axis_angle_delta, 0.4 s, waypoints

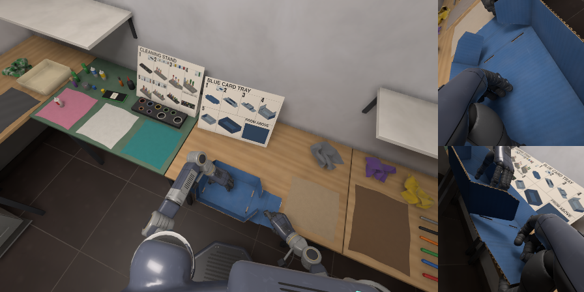R 334 -112 8, 35 33 -88, 64 61 48, 28, tips 17 17 107, 16 77 107, 6 43 74, -10 40 66, -21 39 60. L 442 144 16, 2 -2 -100, 11 99 -2, 86, tips 15 4 124, 22 -97 126, 5 -96 125, -13 -98 121, -28 -98 106. Base. Camera 97 121 1004, 50 7 -86, 21 -98 5

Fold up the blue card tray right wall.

right position: 1.0 0.2 3.0; rotation: 0.28 -0.27 0.92 4.0; gripper: 2.8; thumb: 0.0 0.0 0.0; index: 0.0 0.1 0.0; middle: 0.0 0.0 0.0; ring: 0.0 0.0 0.0; little: 0.0 0.0 0.0
left position: 0.0 0.0 -1.8; rotation: 0.70 0.68 0.20 1.4; gripper: 8.3; thumb: 0.1 -0.7 0.2; index: -0.1 0.0 0.0; middle: -0.3 -0.7 0.2; ring: 0.0 0.0 0.0; little: 0.0 0.0 -0.1
base: 0.0 0.0 0.0
